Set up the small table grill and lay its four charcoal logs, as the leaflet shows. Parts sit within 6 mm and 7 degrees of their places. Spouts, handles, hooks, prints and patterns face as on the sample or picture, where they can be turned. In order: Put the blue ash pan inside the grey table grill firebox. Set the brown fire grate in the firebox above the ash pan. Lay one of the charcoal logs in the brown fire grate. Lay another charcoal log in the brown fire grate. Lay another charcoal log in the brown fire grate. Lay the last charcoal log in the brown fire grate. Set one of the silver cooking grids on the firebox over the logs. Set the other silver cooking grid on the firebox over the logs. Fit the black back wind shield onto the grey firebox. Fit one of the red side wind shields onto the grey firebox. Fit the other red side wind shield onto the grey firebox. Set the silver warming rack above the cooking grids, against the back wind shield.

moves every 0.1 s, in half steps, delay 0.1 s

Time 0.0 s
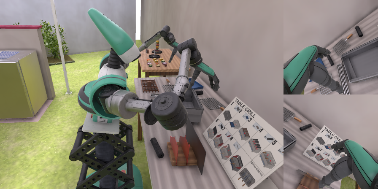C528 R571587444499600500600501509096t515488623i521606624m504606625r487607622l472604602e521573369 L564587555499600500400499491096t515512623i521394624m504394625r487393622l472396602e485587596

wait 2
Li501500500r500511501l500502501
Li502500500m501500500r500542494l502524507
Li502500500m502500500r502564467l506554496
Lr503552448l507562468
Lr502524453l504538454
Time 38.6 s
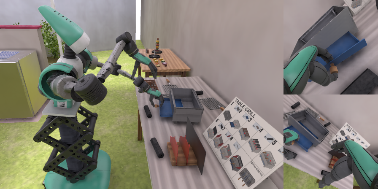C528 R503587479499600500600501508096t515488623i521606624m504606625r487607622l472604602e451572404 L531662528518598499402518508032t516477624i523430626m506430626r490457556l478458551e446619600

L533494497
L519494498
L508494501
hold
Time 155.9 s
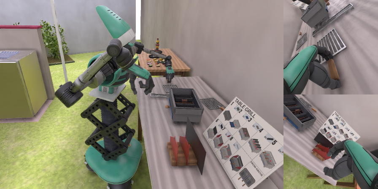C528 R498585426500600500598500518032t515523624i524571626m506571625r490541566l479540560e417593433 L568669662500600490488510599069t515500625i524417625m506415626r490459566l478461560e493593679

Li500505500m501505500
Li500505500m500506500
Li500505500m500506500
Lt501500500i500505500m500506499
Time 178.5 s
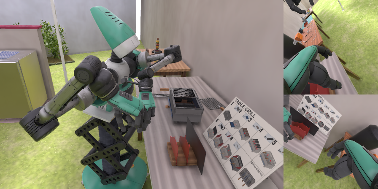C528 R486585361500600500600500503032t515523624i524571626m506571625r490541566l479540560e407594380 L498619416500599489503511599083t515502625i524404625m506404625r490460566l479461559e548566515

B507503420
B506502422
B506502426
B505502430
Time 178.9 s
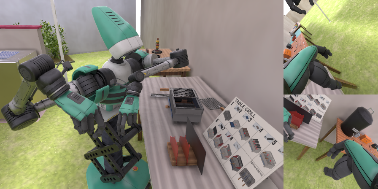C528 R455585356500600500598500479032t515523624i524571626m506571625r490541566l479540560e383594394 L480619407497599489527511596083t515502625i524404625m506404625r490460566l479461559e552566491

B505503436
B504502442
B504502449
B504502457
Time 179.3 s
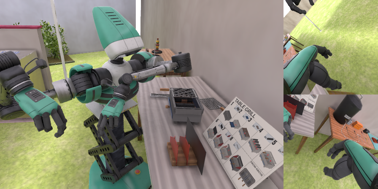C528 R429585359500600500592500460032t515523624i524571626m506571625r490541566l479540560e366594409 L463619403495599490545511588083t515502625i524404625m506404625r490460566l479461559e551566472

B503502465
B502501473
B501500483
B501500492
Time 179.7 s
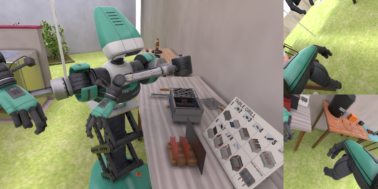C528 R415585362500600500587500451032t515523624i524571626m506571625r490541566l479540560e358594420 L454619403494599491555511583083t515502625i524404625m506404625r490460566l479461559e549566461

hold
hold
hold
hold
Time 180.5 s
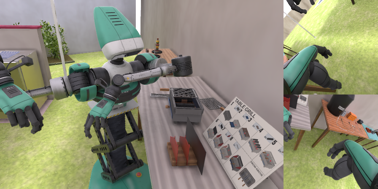C528 R413585363500600500586500449032t515523624i524571626m506571625r490541566l479540560e357594421 L454619403494599491555511583083t515502625i524404625m506404625r490460566l479461559e549566460

L552500498500480500500
L570500496500474500500
L586500497500468500500
L594500501500464500500e543492543
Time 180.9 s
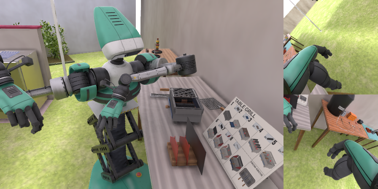C528 R413585363500600500586500449032t515523624i524571626m506571625r490541566l479540560e357594421 L467619402495599490540511591083t515502625i524404625m506404625r490460566l479461559e555565464

L598500505500464500500e542488548
L597502508502464499500e539492548
L595500512502462499500e537494547
L593502516502462499500e535496549
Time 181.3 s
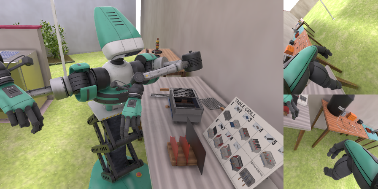C528 R413585363500600500586500449032t515523624i524571626m506571625r490541566l479540560e357594421 L488619403498599489514511598083t515502625i524404625m506404625r490460566l479461559e564564475

L592500517500462500500
L591502523500462500500
L591502526502464499500
L588500528502464499500e525500552
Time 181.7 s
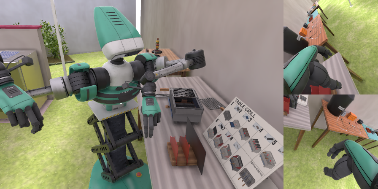C528 R413585363500600500586500449032t515523624i524571626m506571625r490541566l479540560e357593421 L508620407501599489486511598083t515502625i524404625m506404625r490460566l479461559e572564486

L584500531502462499500e521498550
L583500532502462499500e517498548
L580502534500464497500
L579502537499464498500
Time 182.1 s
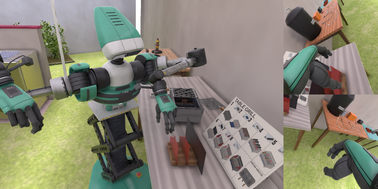C528 R413584363500600500586500449032t515523624i524571626m506571625r490541566l479540560e357594421 L526620414504599490459511591083t515502625i524404625m506404625r490460566l479461559e577565497

L578500538500462500500
L575500541503462500500
L573502542502462499500e510506545
L570502542502462499500e506504541
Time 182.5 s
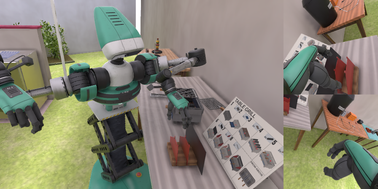C528 R413585363500600500586500449032t515523624i524571626m506571625r490541566l479540560e357594421 L543620422506599492435510576083t515502625i524404625m506404625r490460566l479461559e581567508

L569500543502464499500e506510541
L565500545500464500500e505512542
L564502547500462500500e503510540
L563502545502462499500
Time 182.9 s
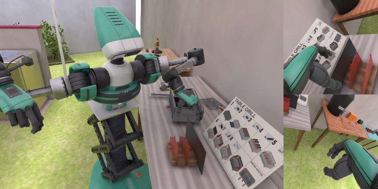C528 R413585363500600500586500449032t515523624i524571626m506571625r490541566l479540560e357593421 L558621432508599494417511555083t515502625i524404625m506404625r490460566l479461559e583569518

L563502545502462499500
L560502545500464500500
L558502546500464500500
L558500546502462499500
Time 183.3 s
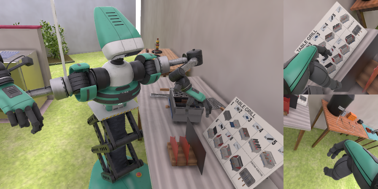C528 R413585363500600500586500449032t515523624i524571626m506571625r490541566l479540560e357594421 L572621442510599496405510530083t515502625i524404625m506404625r490460566l479461559e583573526

L557500547502462499500e498510527
L554502547500462500500e496508528
L554502547500462500500e497510525
L554500547500464500500e496510524
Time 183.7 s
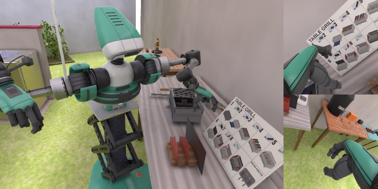C528 R413585363500600500586500449032t515523624i524571626m506571625r490541566l479540560e357594421 L584622452510599499401510502083t515502625i524404625m506404625r490460566l479461559e583576533

L553502545500464500500
L551502546500462500500
L551504546503462500500
L551506546503462500500
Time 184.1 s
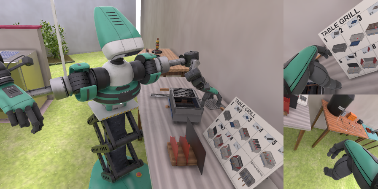C528 R413585363500600500586500449032t515523624i524571626m506571625r490541566l479540560e357593421 L595622462510600502404510474083t515502625i524404625m506404625r490460566l479461559e582578538

L549510548500462500500
L549514548500464500500e493504518
L549518548500464500500e493496513
L549522548499462498500e493496511
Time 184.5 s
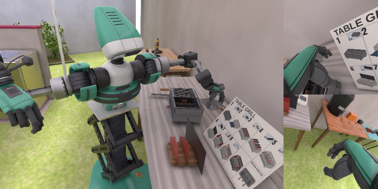C528 R413584363500600500586500449032t515523624i524571626m506571625r490541566l479540560e357593421 L606625473508600505415510449083t515502625i524404625m506404625r490460566l479461559e581581542

L549526548502462499500e498504507
L549526548502464499500e496504508
L549526548500464500500e498504507
L549526550500462500500e500504503
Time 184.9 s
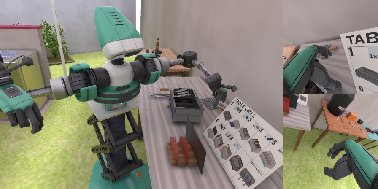C528 R413585362500600500586500449032t515523624i524571626m506571625r490541566l479540560e357594421 L617630483507600507432510427083t515502625i524404625m506404625r490460566l479461559e580581544

L545524549500464500500
L526514530500478500500
hold
L500498500
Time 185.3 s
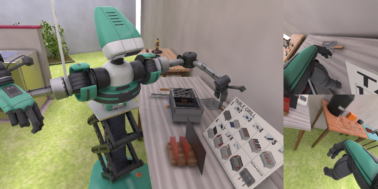C528 R413584363500600500586500449032t515523624i524571626m506571625r490541566l479540560e357594421 L624635491504600508449509415083t515502625i524404625m506404625r490460566l479461559e580582545

hold
hold
hold
L520510523500486500500
L540522545500470500500
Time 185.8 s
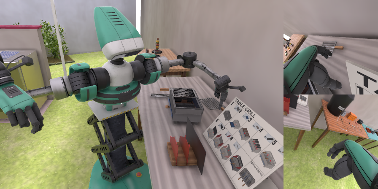C528 R413585363500600500586500449032t515523624i524571626m506571625r490541566l479540560e357594421 L624635491505600509449510415083t515502625i524404625m506404625r490460566l479461559e580582545

L548528556500462500500
L548528556499462498500
L547530557499462498500
L545530559500464500500
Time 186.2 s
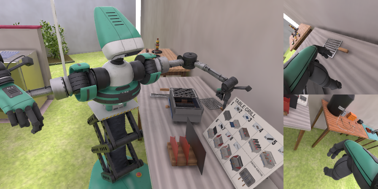C528 R413584363500600500586500449032t515523624i524571626m506571625r490541566l479540560e357594421 L634640502502600509472509405083t515502625i524404625m506404625r490460566l479461559e581583544

L544530560500464500500
L545532561502462499500
L542534561502464499500
L538534559500466500500
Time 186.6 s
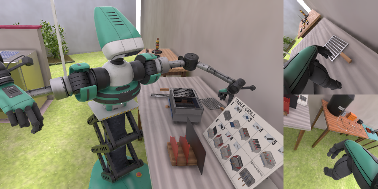C528 R413584363500600500586500449032t515523624i524571626m506571625r490541566l479540560e357594421 L644647515500600510500510400083t515502625i524404625m506404625r490460566l479461559e582584540

L532528551499472498500
L526520540500478497500
L516514528500484500500
L508508517500492500500
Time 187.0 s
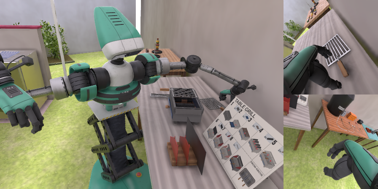C528 R413584363500600500586500449032t515523624i524571626m506571625r490541566l479540560e357594421 L651653526498600509521509403083t515502625i524404625m506404625r490460566l479461559e584586533

L503502508
L502500503
hold
L499500498500498500500
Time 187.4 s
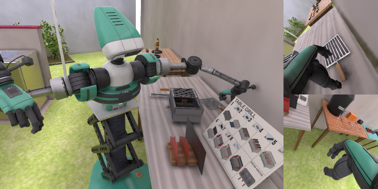C528 R413584363500600500586500449032t515523624i524571626m506571625r490541566l479540560e357594421 L652654528498600509525509404083t515502625i524404625m506404625r490460566l479461559e584587532

hold
L500500500500500500500
hold
L500508503
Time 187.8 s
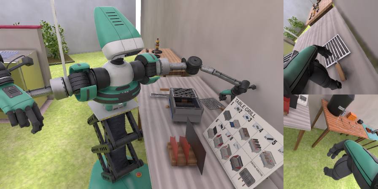C528 R413585363500600500586500449032t515523624i524571626m506571625r490541566l479540560e357594421 L652655528498600509525509404083t515502625i524404625m506404625r490460566l479461559e584587531

L497520502
L497532502
L498540501
L500538503
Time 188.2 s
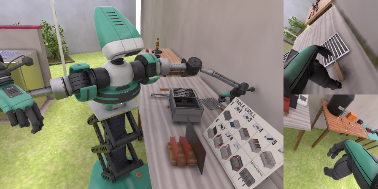C528 R413584363500600500586500449032t515523624i524571626m506571625r490541566l479540560e357594421 L652660529498600509525509404083t515502625i524404625m506404625r490460566l479461559e584588531

L500532500
L500526500
L500522500
L500514500
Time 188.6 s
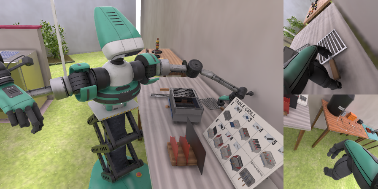C528 R413584363500600500586500449032t515523624i524571626m506571625r490541566l479540560e357594421 L652667529498600509525509404083t515502625i524404625m506404625r490460566l479461559e585592528

L500508500
hold
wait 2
Lt500497500i500505500m500505500
hold
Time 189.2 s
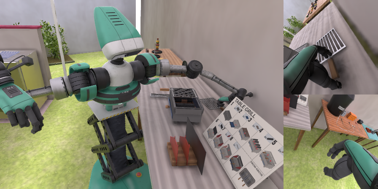C528 R413584363500600500586500449032t515523624i524571626m506571625r490541566l479540560e357594421 L652668529498600509525509404083t515502625i524404625m506404625r490460566l479461559e585593527

L500500500t500497500i500505500m500505500
Lt500497499i500505500m500505500
Li500505500m500505500
Lt500496500i500505500m500505500
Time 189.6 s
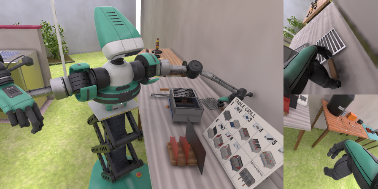C528 R413584363500600500586500449032t515523624i524571626m506571625r490541566l479540560e357594421 L652668529498600509525509404074t515498625i524410625m506410625r490460566l479461559e585593527

Lt500494500i500505500m500505500
Lt500494500i500505500m500505500
Lt500499500i500505500m500505500
Lt500493500i499503500m500503500
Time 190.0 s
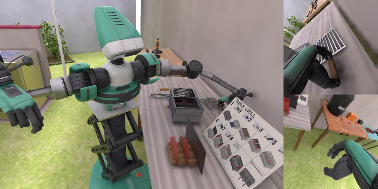C528 R413585363500600500586500449032t515523624i524571626m506571625r490541566l479540560e357594421 L652668529498600509525509404064t515494624i524415625m506415625r490460566l479461559e585593527

Lt501476498i499510499m500509498r500500498l500500498
Lt502460493i498516498m500516496r500500497
Lt503457491i498520497m500519495l501500497
L500496500t503457490i498522497m500521495r500500497
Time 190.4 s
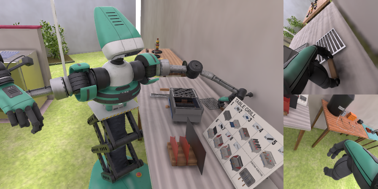C528 R413585363500600500586500449032t515523624i524571626m506571625r490541566l479540560e357594421 L652668529498600509525509404061t515492624i524417625m506416625r490460564l479460558e585593527

L500492500r500500497l501499498
L498486501l500500498
L498480501r500500497l500500498
L498472501
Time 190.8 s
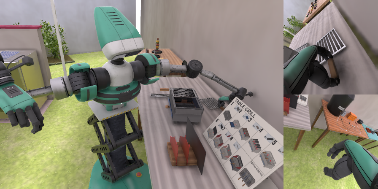C528 R414584363500600500586500449032t515523624i524571626m506571625r490541566l479540560e357594421 L652667529498600508525509404060t515492624i523416625m506416625r490460561l479460555e585592528

L498466501m500522494r500499497l500499498
L500460500
L500464500
L498468501m499522494r500499498l500499498
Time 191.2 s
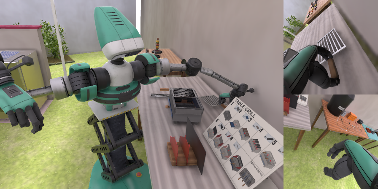C528 R413584363500600500586500449032t515523624i524571626m506571625r490541566l479540560e357594421 L652660529498600508525508404060t515492624i524416625m506416625r490459558l479459553e584590531

L497474500
L497482500
L498488501t504458490r499499499
hold
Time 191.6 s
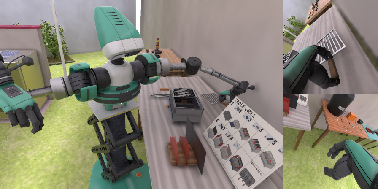C528 R413584363500600500586500449032t515523624i524571626m506571625r490541566l479540560e357594421 L652656529498600508525508404060t515492624i523416625m506416625r490458556l478458551e584588533

L499496498
L499498498506500501500
hold
hold
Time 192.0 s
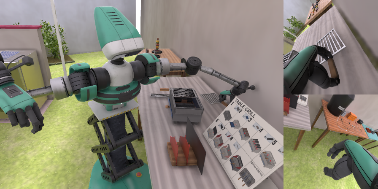C528 R413584363500600500586500449032t515523624i524571626m506571625r490541566l479540560e357594421 L652656529498600509525509404060t515492624i523416625m506416625r490458556l478458551e584588533

L498496501504500502500
hold
L495492504
L490490510
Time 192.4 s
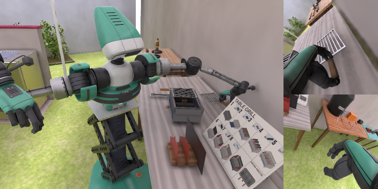C528 R413584363500600500586500449032t515523624i524571626m506571625r490541566l479540560e357594421 L652656529497600509525510404060t515492624i523416625m506416625r490458556l478458551e584588532

L483484523
L475478537
L465472550
L459470555
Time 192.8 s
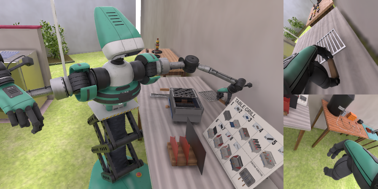C528 R414584363500600500586500449032t515523624i524571626m506571625r490541566l479540560e357594421 L648653535498600509525509404060t515492624i523416625m506416625r490458556l478458551e582588541

L466476544
L480482526
L487488515
L488490514
